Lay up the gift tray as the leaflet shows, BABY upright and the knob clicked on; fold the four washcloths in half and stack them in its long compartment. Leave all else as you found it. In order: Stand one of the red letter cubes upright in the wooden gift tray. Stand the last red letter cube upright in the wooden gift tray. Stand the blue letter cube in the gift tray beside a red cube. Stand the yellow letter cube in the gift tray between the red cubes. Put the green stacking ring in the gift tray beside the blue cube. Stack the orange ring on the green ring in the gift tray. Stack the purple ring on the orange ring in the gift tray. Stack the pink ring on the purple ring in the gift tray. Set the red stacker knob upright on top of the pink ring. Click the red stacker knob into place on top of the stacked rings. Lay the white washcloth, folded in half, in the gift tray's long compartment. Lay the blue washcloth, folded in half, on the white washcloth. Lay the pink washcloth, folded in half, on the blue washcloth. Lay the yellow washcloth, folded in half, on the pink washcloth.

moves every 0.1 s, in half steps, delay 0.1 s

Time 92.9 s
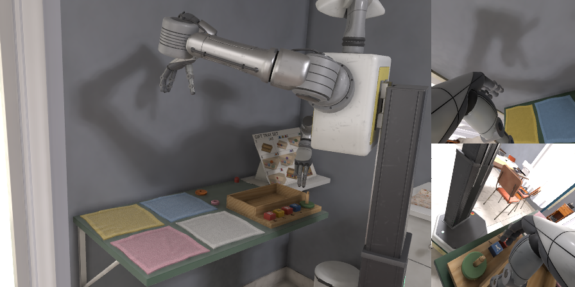C512 R598632677500600501461501408071t511507634i525594636m507595635r489543571e671526693 L462534637500600500587500451104t509510633i525388635m506387635r489387631e469489538

R408490531500530500500
R408494531500530500500e458548514
R408498531500530502500
R406498530502530502500
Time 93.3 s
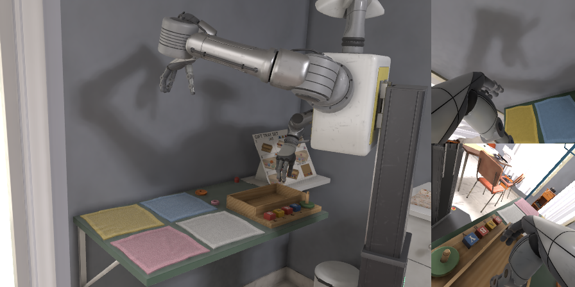C512 R577630685501600499440500420071t511507634i525594636m507595635r489543571e664534695 L462534638500600500587500451104t509510633i525388635m506387635r489387631e469489538

R408500529502530502500
R408502529502532502500
R408504529502532500500
R408504531502530500500
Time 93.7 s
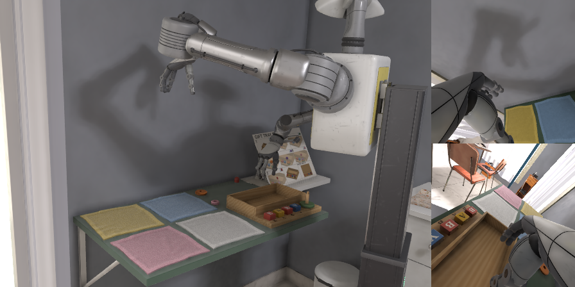C512 R558630692501600499424500435071t511507634i525594636m507595635r489543571e655544697 L462534638500600500587500451104t509510633i525388635m506387635r489387631e469489538

R408506531502530502500
R408510529502530502500
R408510529502530502500
R408512529504530502500
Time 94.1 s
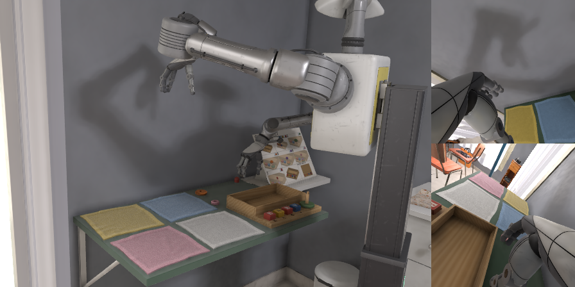C512 R539632698501600499412500452071t511507634i525594636m507595635r489543571e643554698 L462534638500600500587500451104t509510633i525388635m506387635r489387631e469489538

R408514529504530502500
R408516529502528500500
R408516529502528500500
R410516529504530502500
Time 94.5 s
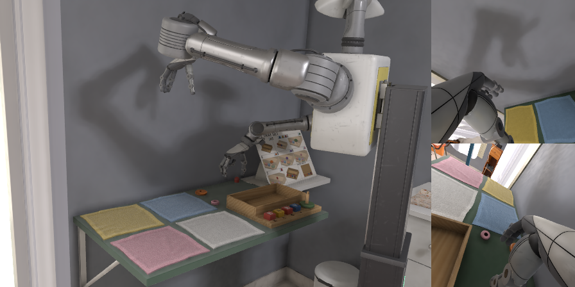C512 R520636705501600498404501471071t511507634i525594636m507595635r489543571e628563696 L462534638500600500587500451104t509510633i525388635m506387635r489387631e469489538

R412520529504530502500
R412522529504528502500
R410524529504528500500
R415528527504528500500
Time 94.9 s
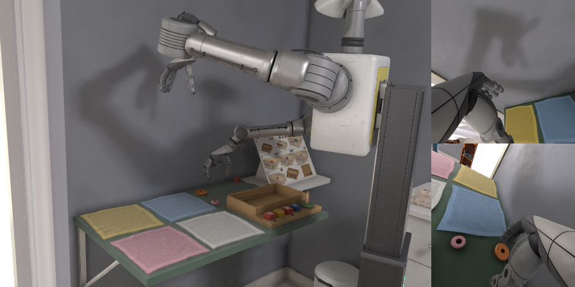C512 R501640712501600498400501491071t511507634i525594636m507595635r489543571e610570692 L462534638500600500587500451104t509510633i525388635m506387635r489387631e469489538

R423536524504524500500
R440544520504518500500
R461550512504512500500
R479550506
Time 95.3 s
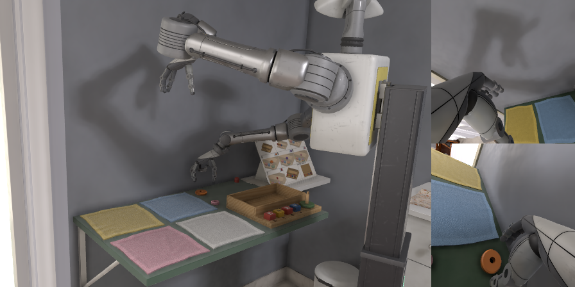C512 R487647716501600498400501505071t511507634i525594636m507595635r489543571e591573685 L462535638500600500587500451104t509510633i525388635m506387635r489387631e469489538

R494542501504502502500
R500530500
R502516498502502500500
hold
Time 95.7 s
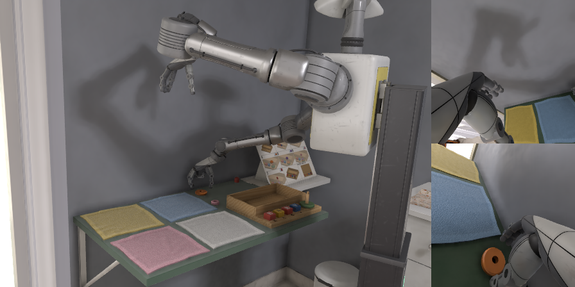C512 R484656718500600499400500508071t511507634i525594636m507595635r489543571e583575680 L462534638500600500587500451104t509510633i525388635m506387635r489387631e469489538

R502498496
hold
hold
hold
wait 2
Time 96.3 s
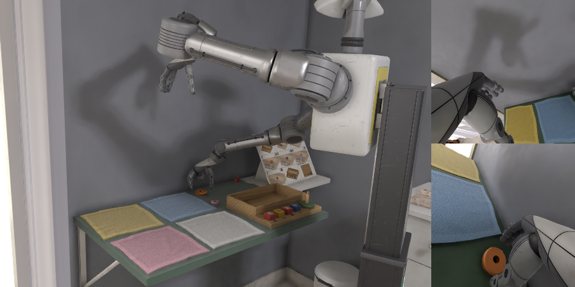C512 R484657718501600500400501509071t511507634i525594636m507595635r489543571e583575680 L462534638500600500587500451104t509510633i525388635m506387635r489387631e469489538

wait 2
R502500496
R502504496
R502506496
R503504494
R503504494
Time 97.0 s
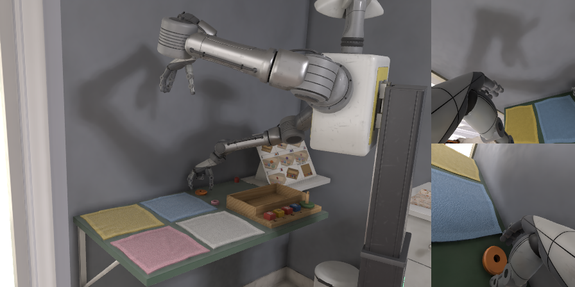C512 R484658718501600500400501509071t511507634i525594636m507595635r489543571e582576679 L462534638500600500587500451104t509510633i525388635m506387635r489387631e469489538

R503506494502498502500
R500506496
R502504496
R500502496
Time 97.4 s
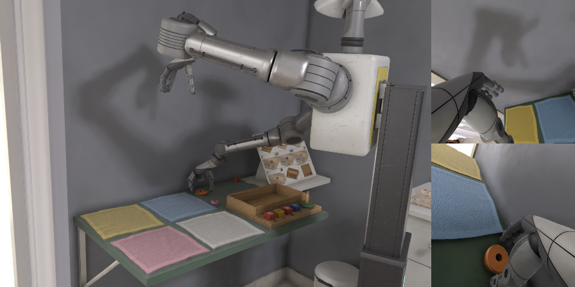C512 R484660718500600500400500508071t511507634i525594636m507595635r489543571e581576678 L462534638500600500587500451104t509510633i525388635m506387635r489387631e469489538

R502506496
R502506496
R502504496
R502504496
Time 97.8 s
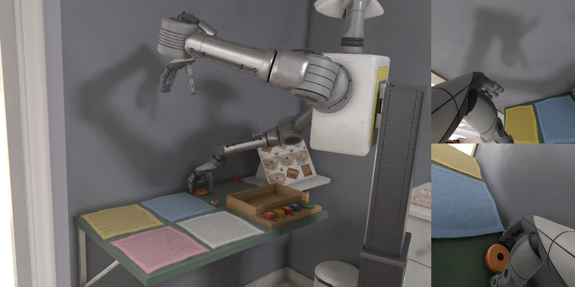C512 R484662718500600500400500508071t511507634i525594636m507595635r489543571e580576677 L462534638500600500587500451104t509510633i525388635m506387635r489387631e469489538

hold
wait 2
Rt500502500i500499500m500498500
Rt501505500i500496500m500495500
hold
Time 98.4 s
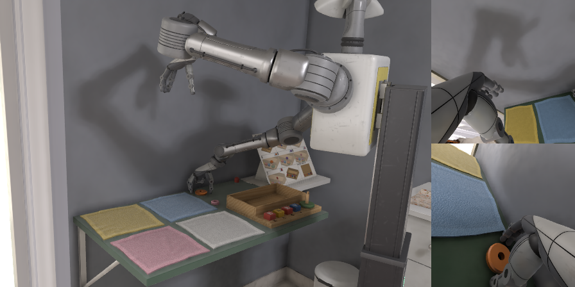C512 R484662718499600500400499508071t511507634i525594636m507594635r489543571e579576677 L462534638500600500587500451104t509510633i525388635m506387635r489387631e469489538

Rt501505500i500495500m500495500
Rt501505500i500495500m500495500
Rt501505500m500495500
Ri500495500m500495500
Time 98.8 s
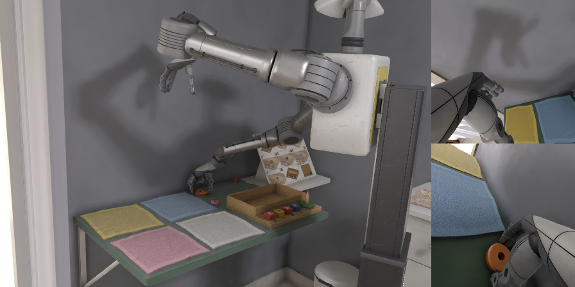C512 R484662718499600500400499508060t512512634i525589636m507588635r489543571e579576677 L462534638500600500587500451104t509510633i525388635m506387635r489387631e469489538

Rt501504500i500495500m500495500
Rt501504500i500495500m500495500
Rt501504500i500495500m500495500
Rt500499500i500495500m500501500
R505500494i500495500
Ri500495500
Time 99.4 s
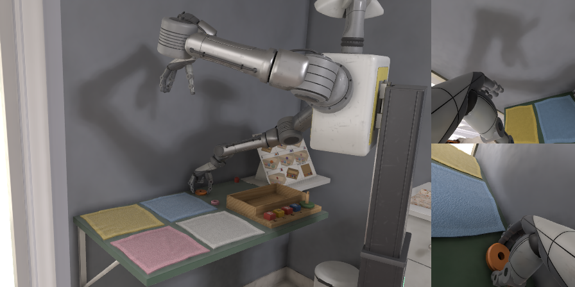C512 R484662718499600500400499508052t513515634i526584636m507583635r489543571e579576677 L462534638500600500587500451104t509510633i525388635m506387635r489387631e469489538

Rt501508499i500497499m500496499r500500499
Rt501516499i499493499m500492499r500500497
Rt502523497i499490498m499489498
Rt501521497r500500497
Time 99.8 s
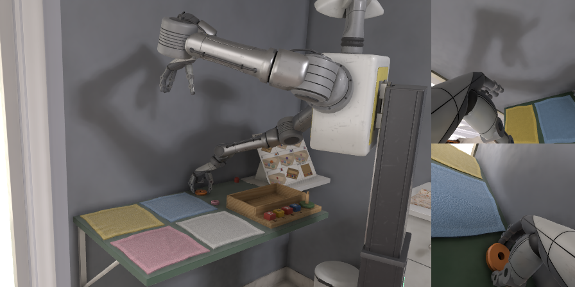C512 R484662718499600500400499508051t513515634i526583635m507582635r489543570e579576677 L462534638500600500587500451104t509510633i525388635m506387635r489387631e469489538

Rt501522496i499488498m500489497r500500497
Rt501521496r500500497
Rt501521496r500500497
Rt501521497r500501497
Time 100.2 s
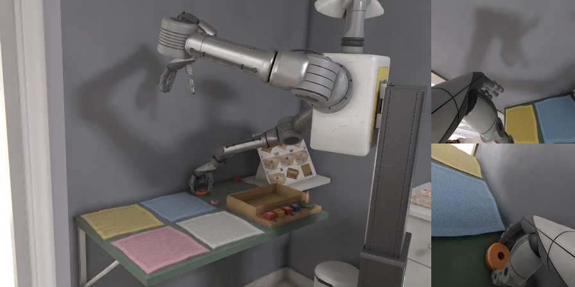C512 R484662718500600500400500508049t513516634i526582635m507581635r489543566e579576677 L462534638500600500587500451104t509510633i525388635m506387635r489387631e469489538

R502498496t501522497r500501497
R503486494t501522497r500501497
R505472494t501522497
R509452495t501522496r500501498
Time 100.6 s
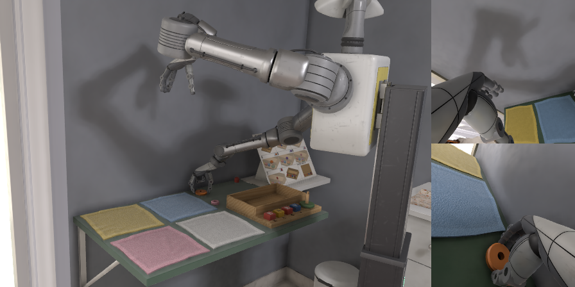C512 R484662718500600500400500508049t513516634i526582635m507581635r489545562e580576677 L462534638500600500587500451104t509510633i525388635m506387635r489387631e469489538

R515436494500498500500t501522496
R525422489500496500500t501522496r500502499
R540416484498492500500t501522496e566478543
R555422478498490500500t501522496e578474544
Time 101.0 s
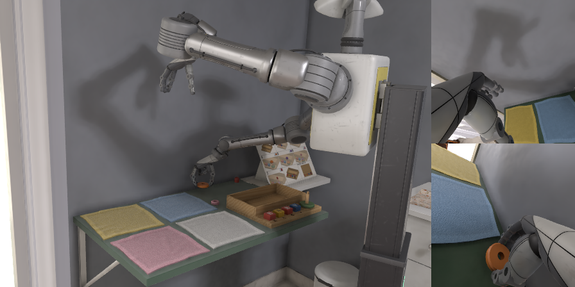C512 R487650717500600501400500507049t513516634i526582635m507581635r489546561e590575683 L462534638500600500587500451104t509510633i525388635m506387635r489387631e469489538

R567432473498486500500t501522496e583476537
R580446470498484500500t501522496e585478531
R586456469498484500500t501522496
R590468467498484498500t501522496
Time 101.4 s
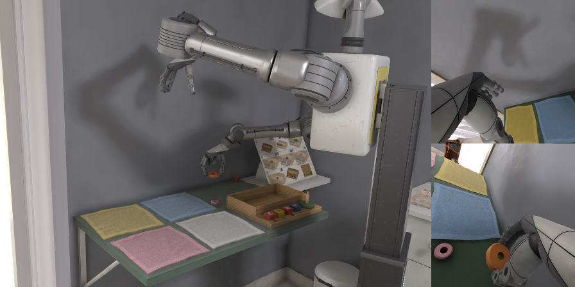C512 R497638713499600501400499499049t513516634i526582635m507581635r489547560e609571691 L462534638500600500587500451104t509510633i525388635m506387635r489387631e469489538

R590474465498482498500t501522496
R592480466498482500500t501522496
R592482465496482500500t501522496
R594486466496482498500t501522496
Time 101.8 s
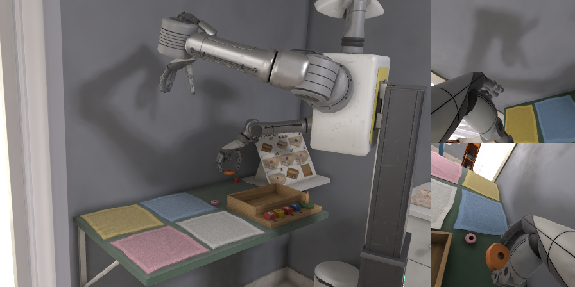C512 R518631706499600501401499486049t513516634i526582635m507581635r489547560e628565695 L462534638500600500587500451104t509510633i525388635m506387635r489387631e469489538

R594488466498482498500t501522496
R594492466498482498500t501522496
R594492466498482500500t501522496
R594492466498482500500t501522496
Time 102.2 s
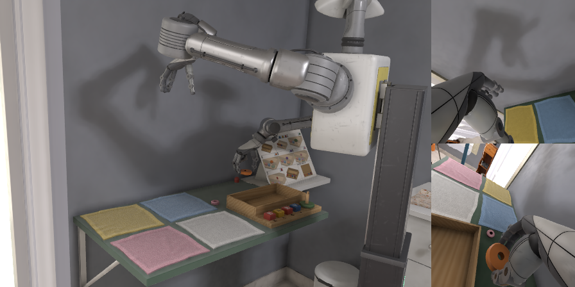C512 R535629700500600501403500476049t513516634i526582635m507581635r489547560e645557696 L462534638500600500587500451104t509510633i525388635m506387635r489387631e469489538

R594494466498482500500t501522496
R594496466498482498500t501522496
R594496466498482498500t501522496
R594498466498482498500t501522496
